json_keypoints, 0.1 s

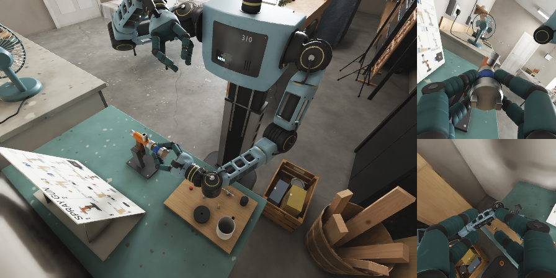R 357 -52 1301, 40 76 -52, 67 -63 -40, 22, tips 19 -19 131, 19 19 131, -19 19 131, -19 -19 131. L 462 -76 1000, -2 -100 0, -86 2 50, 20, tips 19 17 130, 19 -18 130, -19 -18 130, -19 18 130. Base. Camera 732 281 1559, -56 -34 -75, -56 83 4
{"right": {"points": [309.4, -142.5, 1363.9, 343.0, -38.7, 1309.7, 371.0, -65.1, 1292.7], "thumb": [18.6, -19.0, 131.3], "index": [18.6, 19.3, 131.4], "middle": [-18.6, 19.3, 131.4], "ring": [-18.6, -19.3, 131.4]}, "left": {"points": [464.8, 43.6, 1000.7, 444.9, -76.0, 1010.3, 479.1, -76.8, 990.4], "thumb": [19.0, 17.4, 129.8], "index": [18.6, -18.4, 129.9], "middle": [-18.6, -18.3, 130.2], "ring": [-18.6, 17.8, 130.2]}, "base": [0.0, 0.0, 0.000]}

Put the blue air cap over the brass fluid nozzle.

{"right": {"points": [309.3, -142.4, 1363.9, 343.0, -38.7, 1309.6, 370.8, -64.9, 1292.9], "index": [18.6, 19.2, 131.6], "middle": [-18.6, 19.2, 131.6], "ring": [-18.6, -19.2, 131.6]}, "left": {"points": [464.2, 41.7, 1000.3, 450.8, -78.0, 1006.8, 472.4, -78.5, 994.2], "thumb": [18.4, 8.4, 126.6], "index": [18.6, -3.0, 123.9], "middle": [-18.6, -2.5, 124.2], "ring": [-18.6, 1.8, 124.1]}, "base": [-0.1, -0.1, 0.000]}
